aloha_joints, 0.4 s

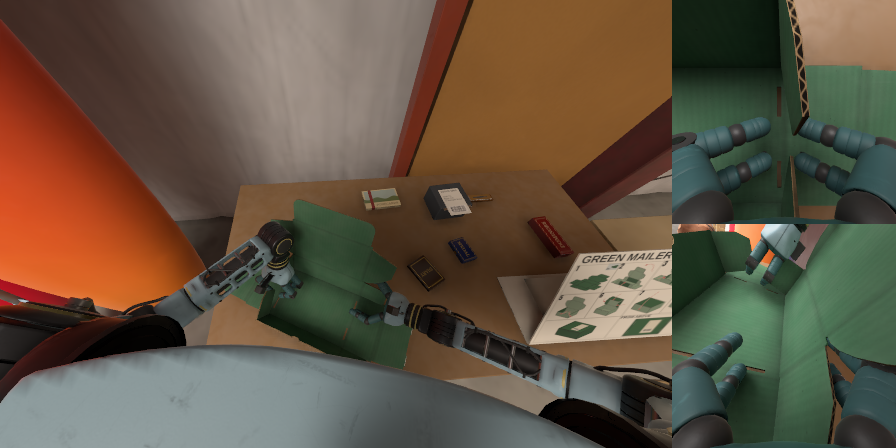R joints 17 51 -81 99 7 18 88, 309 -29 47, 29 90 -33, 92 -16 36, 80, tips 18 -48 131, 19 48 131, -19 48 131, -19 -49 131. L joints 1 31 -32 104 34 -105 -68, 288 217 15, -31 7 -95, 22 97 -1, 19, tips 19 17 109, 19 -19 109, -19 -19 109, -19 18 109. Torso joints 775. Base. Head 10 57. Camera 121 11 701, 53 9 -84, 17 -98 0
[0.022, 0.536, -0.559, 1.814, 0.588, -1.835, -1.183, 0.17, 0.019, 0.017, 0.109, 0.019, -0.019, 0.109, -0.019, -0.019, 0.109, -0.019, 0.018, 0.109, 0.305, 0.887, -1.415, 1.721, 0.116, 0.309, 1.534, 0.71, 0.018, -0.048, 0.131, 0.019, 0.048, 0.131, -0.019, 0.048, 0.131, -0.019, -0.049, 0.131, 0.775, 0.000, 0.000, 0.000, 0.174, 0.996]

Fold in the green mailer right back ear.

[0.041, 0.520, -0.570, 1.790, 0.589, -1.856, -1.181, 0.04, 0.019, 0.009, 0.109, 0.019, -0.011, 0.109, -0.019, -0.011, 0.109, -0.019, 0.012, 0.109, 0.277, 0.874, -1.396, 1.705, 0.109, 0.302, 1.497, 0.70, 0.018, -0.048, 0.131, 0.019, 0.046, 0.131, -0.019, 0.047, 0.131, -0.019, -0.076, 0.123, 0.774, 0.000, 0.000, 0.000, 0.174, 0.996]
